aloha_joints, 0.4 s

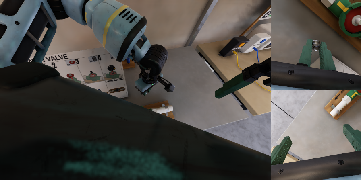R joints 122 46 -62 130 -63 111 -90, 329 -192 341, -1 0 -100, 0 100 0, 110. L joints 132 18 -116 119 -84 64 -24, 377 50 127, 1 0 -100, -87 49 -1, 16. Torso joints 426. Base. Head 22 62. Camera 163 24 536, 43 17 -88, 37 -93 0
[2.312, 0.313, -2.032, 2.071, -1.474, 1.121, -0.417, 0.15, 2.128, 0.802, -1.087, 2.266, -1.100, 1.942, -1.565, 1.00, 0.426, 0.000, 0.000, 0.000, 0.382, 1.083]

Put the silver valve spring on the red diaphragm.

[2.332, 0.216, -2.023, 2.307, -1.576, 1.082, -0.066, 0.00, 2.128, 0.802, -1.087, 2.266, -1.100, 1.943, -1.566, 1.00, 0.426, 0.000, 0.000, 0.000, 0.382, 1.083]
